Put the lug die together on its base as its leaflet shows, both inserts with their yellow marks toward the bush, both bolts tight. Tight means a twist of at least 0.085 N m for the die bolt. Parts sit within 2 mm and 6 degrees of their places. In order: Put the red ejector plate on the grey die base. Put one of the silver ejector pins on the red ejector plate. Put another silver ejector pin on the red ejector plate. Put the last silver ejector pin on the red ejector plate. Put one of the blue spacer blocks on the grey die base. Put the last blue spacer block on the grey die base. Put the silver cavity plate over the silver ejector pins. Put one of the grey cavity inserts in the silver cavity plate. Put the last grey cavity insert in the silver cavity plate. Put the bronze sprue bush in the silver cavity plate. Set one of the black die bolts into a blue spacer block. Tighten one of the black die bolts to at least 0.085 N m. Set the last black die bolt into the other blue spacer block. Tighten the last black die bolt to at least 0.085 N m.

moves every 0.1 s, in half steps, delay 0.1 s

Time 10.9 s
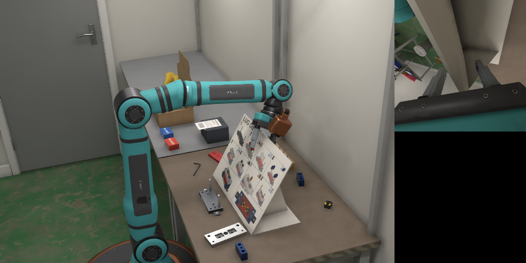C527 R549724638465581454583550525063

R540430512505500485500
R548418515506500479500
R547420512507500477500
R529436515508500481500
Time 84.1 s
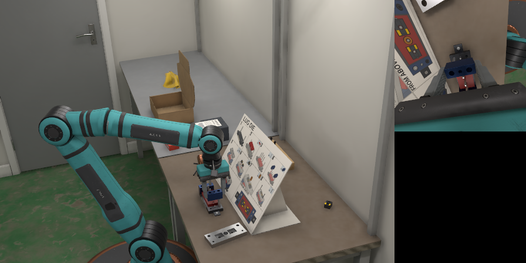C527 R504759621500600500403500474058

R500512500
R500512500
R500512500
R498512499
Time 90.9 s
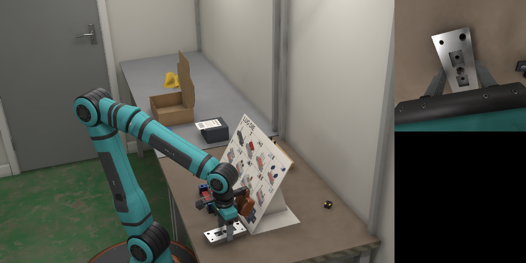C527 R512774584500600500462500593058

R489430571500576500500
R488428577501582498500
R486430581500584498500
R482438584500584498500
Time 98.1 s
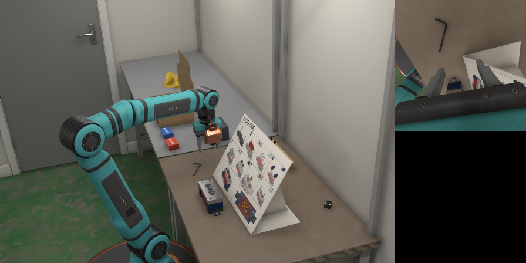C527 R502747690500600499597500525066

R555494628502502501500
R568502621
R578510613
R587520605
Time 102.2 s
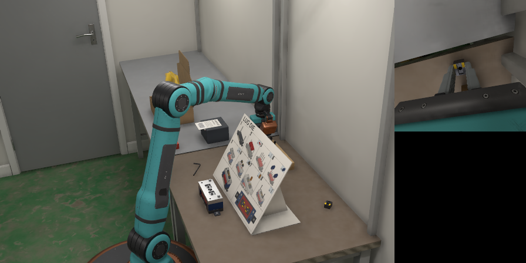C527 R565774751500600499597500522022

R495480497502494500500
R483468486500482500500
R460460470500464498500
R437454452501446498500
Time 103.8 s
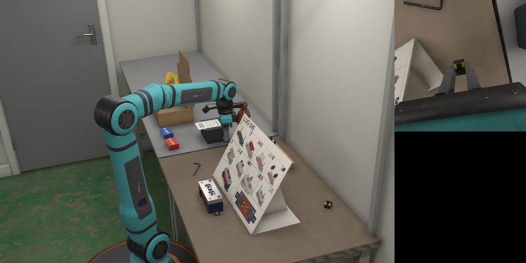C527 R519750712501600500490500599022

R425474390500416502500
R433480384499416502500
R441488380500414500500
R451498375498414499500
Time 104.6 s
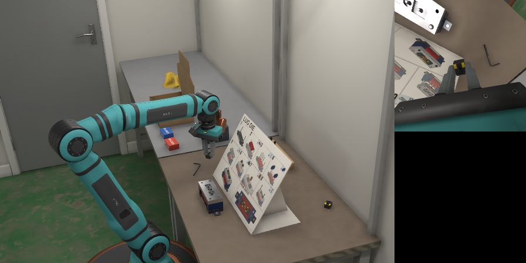C527 R501747675500600501414500551022

R487528370498416501500
R491530376498418499500
R493532386498424498500
R496532408498438498500
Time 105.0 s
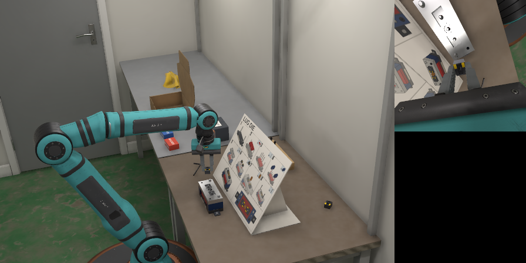C527 R499752651500600501400500499022

R500528438498458500500
R501520466498476500500
hold
R501504496498496500500
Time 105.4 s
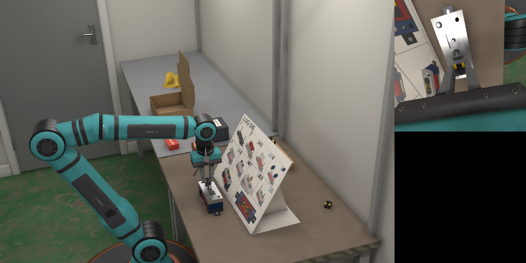C527 R498756641500600501403500475022

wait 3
R500498500
hold
R502498501
hold
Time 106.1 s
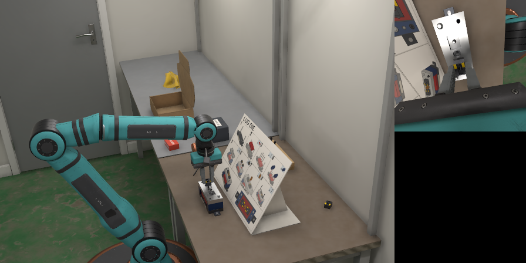C527 R498757641500600500403500474022

R501500502
hold
hold
R500498500
hold
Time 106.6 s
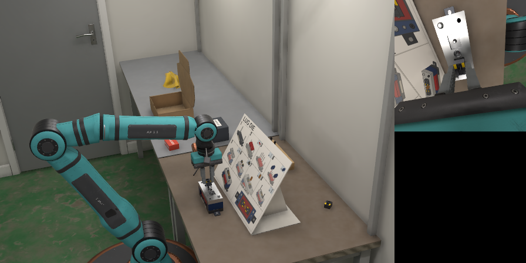C527 R499757641500600500403500474022

hold
R500502500497500495500
R500504500496500491500
R498506499493500486500
R498506499494498484500
R498508499495500486500
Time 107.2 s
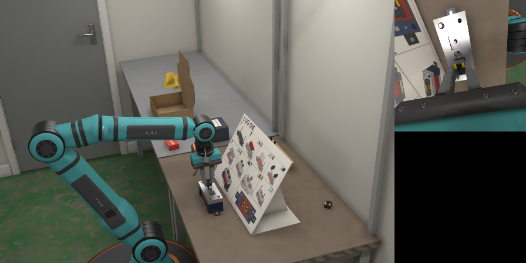C527 R499758641504600498403503474022

R500508500
R498506501499500496500
R497506503
R495504503503500505500
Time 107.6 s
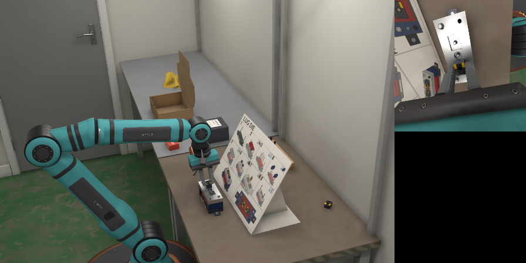C527 R499759641510599496404509474022

R498506501505500512500
R500506500505500514500
R502508499505500512500
R502506499504500509500
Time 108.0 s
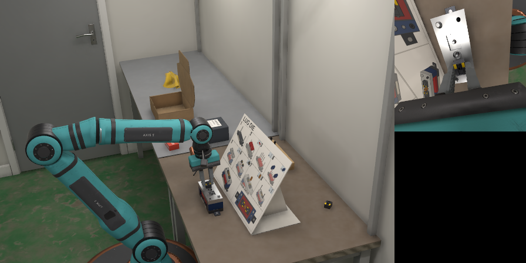C527 R498760641506600498404505474022

R502506499504500509500
hold
hold
hold
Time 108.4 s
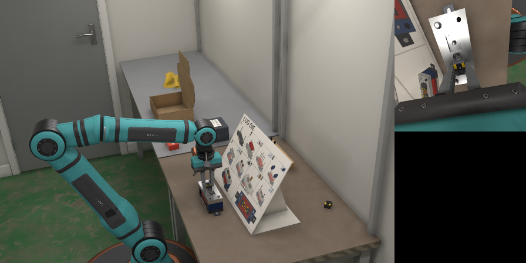C527 R499761641500600500403500474022

hold
R500500500500500500520
hold
hold
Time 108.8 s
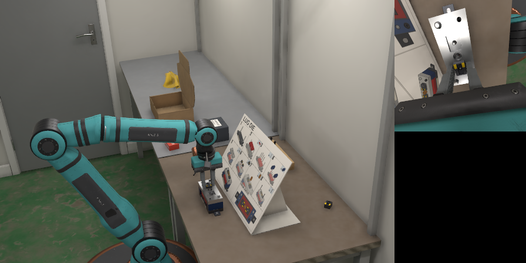C527 R499761641500600500403500474037

hold
R500492500
R502480499
R516462496500498500500
R536442491500494500500
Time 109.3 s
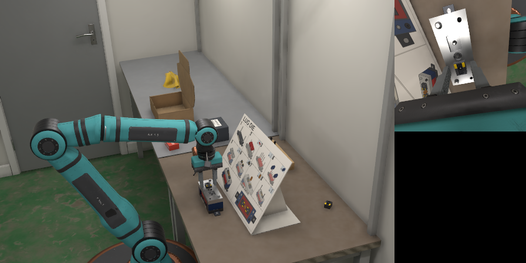C527 R499761641500600500403500474042

R556424486500490500500
R574408482500488500500
R582398479498486499500
R587394478498484499500
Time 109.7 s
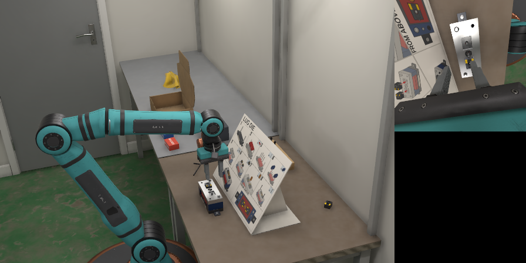C527 R506749639500600501405500470042

R588392477498484499500
R589390478500484500500
R589390477500484500500
R587388478500484500500
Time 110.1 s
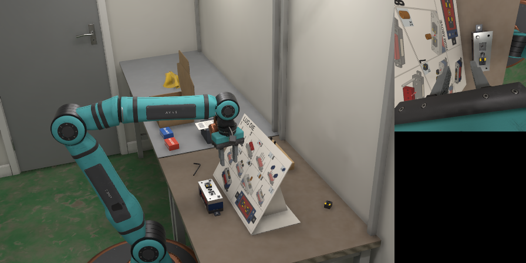C527 R521732635500600500408500461042

R587390478498484499500
R591394477498484499500
R599406477498484499500
R611422476500484500500
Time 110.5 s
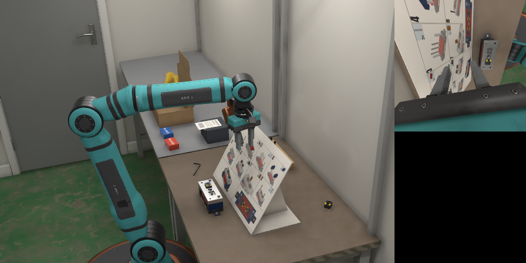C527 R536714632500600500412500453042

R622446475500484500500
R631468476500484500500
R635492474498484499500
R636508475498482499500
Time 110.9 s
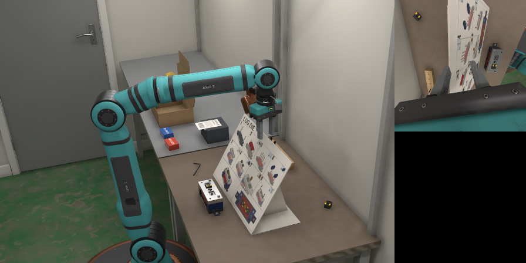C527 R556703628500600501417500445042

R634526476498482499500
R631540477500484500500
R622556476500484500500
R616572478501484498500
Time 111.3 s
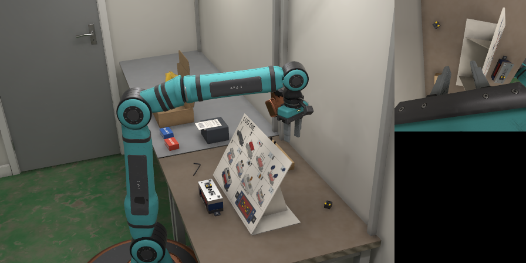C527 R578706623499600500422500437042

R603588481500484497500
R591600482500484497500
R577610485499484499500
R565620488499484499500
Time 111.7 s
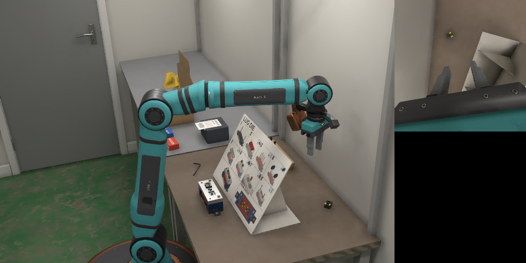C527 R597720620500600500429500430042

R551626492499484499500
R540632493500484500500
R530632495500484500500
R522634495500484500500
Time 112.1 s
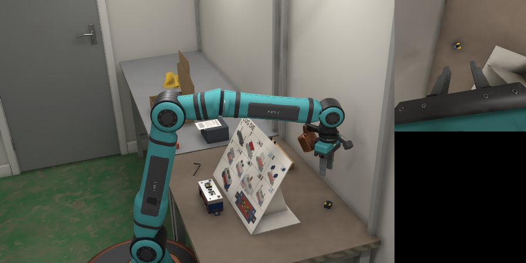C527 R607741618500600500435500424042

R513622497500486497500
R506604498500488497500
R500574500500490500500
R498546501500494500500
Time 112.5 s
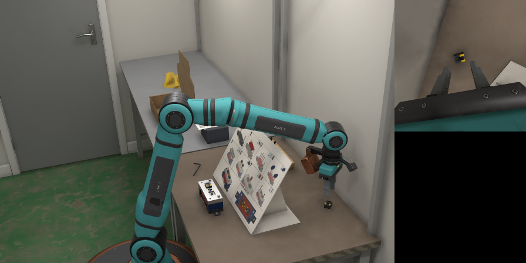C527 R610762617500600500442500418042

R498524501
hold
hold
hold
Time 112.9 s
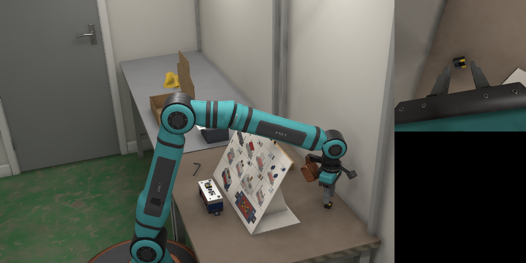C527 R610769618500600500444500417042

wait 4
R497496499
hold
hold
R499508503500502500500
R501518504
R501526504500502500500
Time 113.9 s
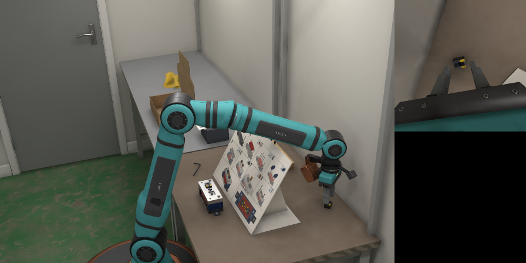C527 R610769617500600500444500417042

R499524503
R498516501
hold
hold
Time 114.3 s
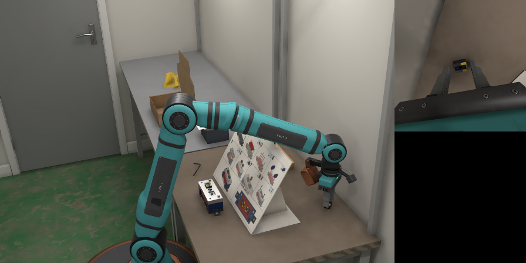C527 R610773618500600500443500418042

hold
hold
R497496499500500500460
R497496499500500500460
R497496499500500500469
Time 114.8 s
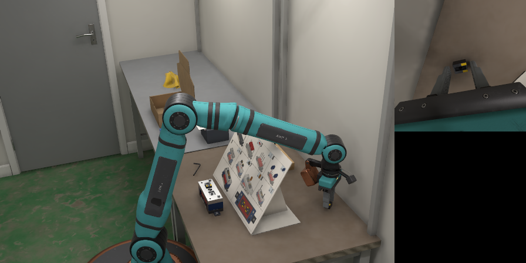C527 R610774618500600500443500418031

R498498501
R498488501500502500500
R498470501500506500500
R497440499500516500500
R496406501499530498500
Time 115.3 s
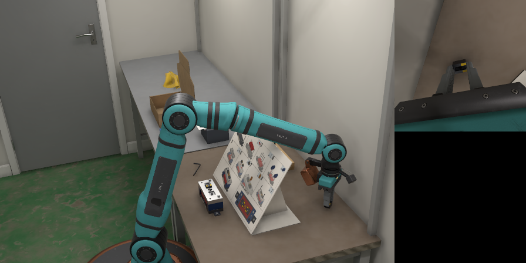C527 R610772618499600500442500418027

R490380500500540500500
R486366501500546500500
R477360502500550500500
R468360502500550500500
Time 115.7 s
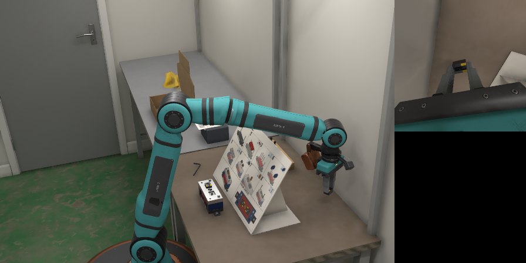C527 R609755618500600500427500431027

R459362503500552500500
R451364504500550500500
R439370505500552500500
R428376506500550500500
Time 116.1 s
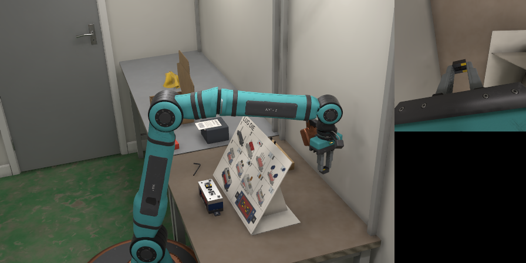C527 R603732618500600500410500455027

R414384508500552500500
R403394508500552500500
R391406508500552500500
R381418511500550500500
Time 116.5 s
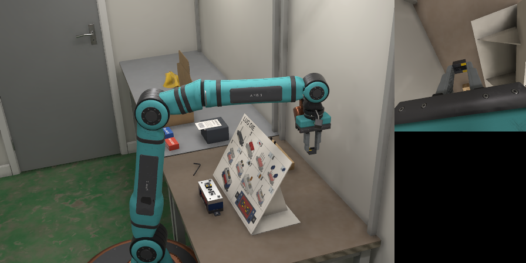C527 R590713620500600500401500484027

R372436513500550500500
R366452514500550502500
R363474514500552502500
R361494516500552502500
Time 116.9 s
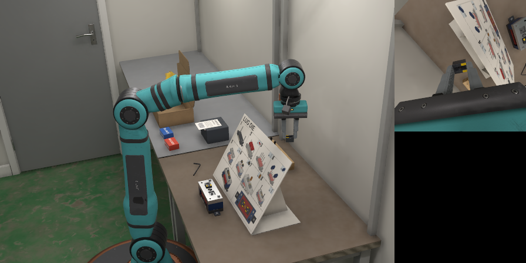C527 R570701622500600500401500513027

R367522518500552500500
R374552518500550500500
R389578516500550500500
R402596516500550500500
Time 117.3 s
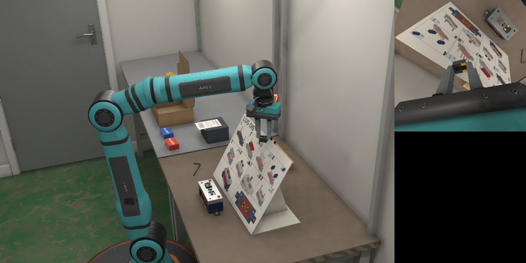C527 R548704624500600500409500542027

R410606515500552500500
R411610513500552500500
R409608512502552499500
R405604510501550499500
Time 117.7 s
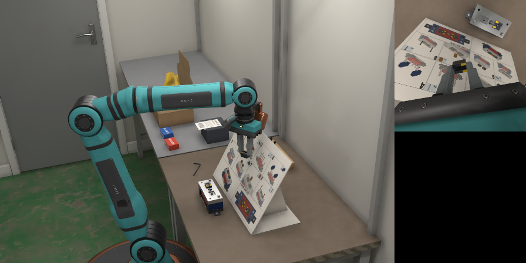C527 R532721627500600500426500567027

R401600508501550499500
R398598507500550500500
R399594504500550500500
R404592505500548500500
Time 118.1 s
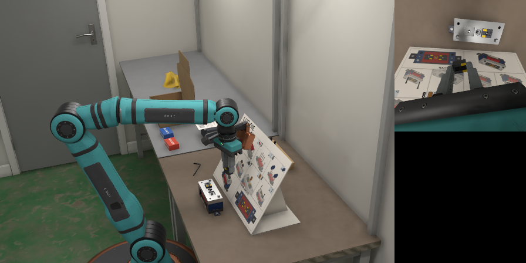C527 R517739628500600500448500586027

R422580503500540500500
R448564504500530500500
R472542501500518500500
R489524501
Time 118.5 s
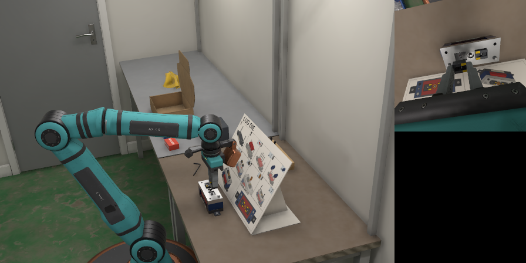C527 R503753629500600500471500596027

hold
hold
hold
hold
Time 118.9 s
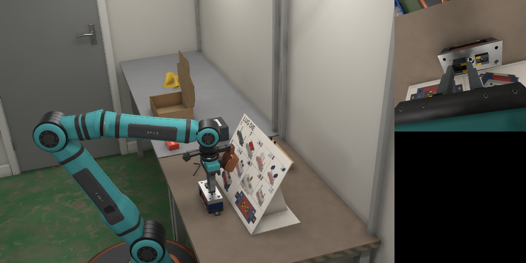C527 R502756629500600500474500597027

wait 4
R500500500498500501500
R500502500493500504500
R500506500488500505500
R500508500484500506500
R500508500486500507500
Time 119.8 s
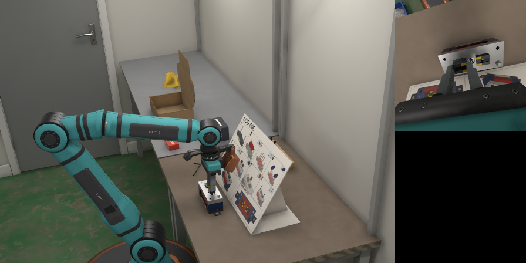C527 R502757629498600496474504597027

R500508500
R501508502495500503500
R501506504
R501504504502500499500
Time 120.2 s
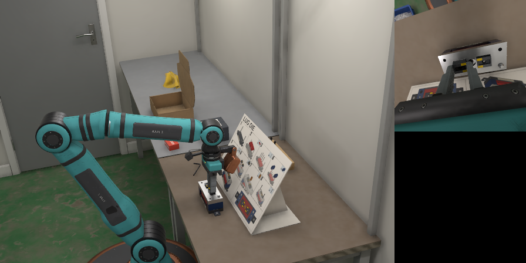C527 R502758629496599490474508596027

R501504502507500496500
R500504500512500495500
R498506499512500495500
R499506498512500495500
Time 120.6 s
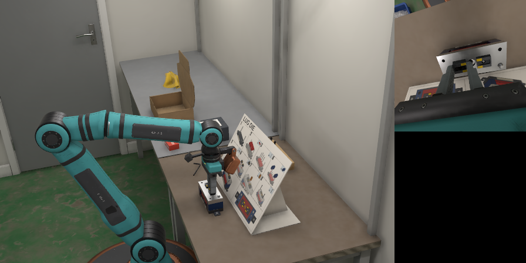C527 R502759629497600494474505596027

R499508498510500494500
R498506499507500496500
hold
R498500499
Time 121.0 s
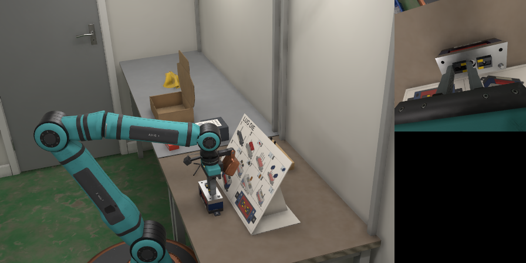C527 R502760629500600500474500597027

hold
hold
R500500500500500500510
R500500500500500500509
hold
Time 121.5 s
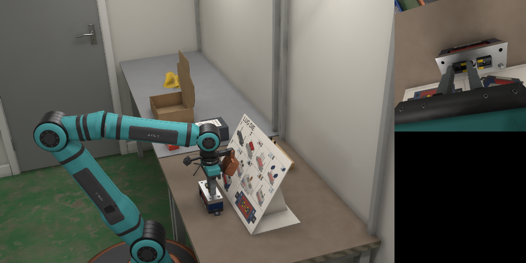C527 R502760629500600500474500597031

hold
R500492500
R498482501
R494474515500496500500
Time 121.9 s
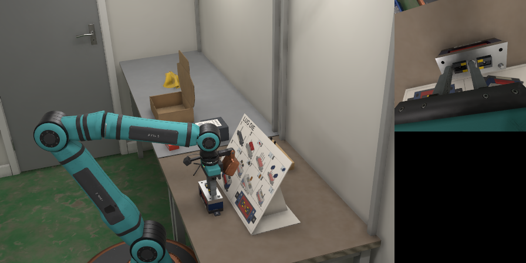C527 R502760629500600500474500597036

R488472536500490500500
R481472563500484500500
R477472585500478500500
R477472600502474501500
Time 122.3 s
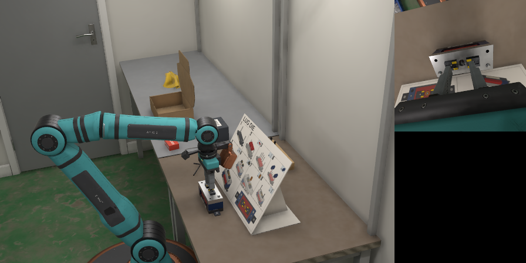C527 R500756636500600499469501595036

R481474608502474501500
R483478612502474501500
R489480618502472501500
R497482625502470501500
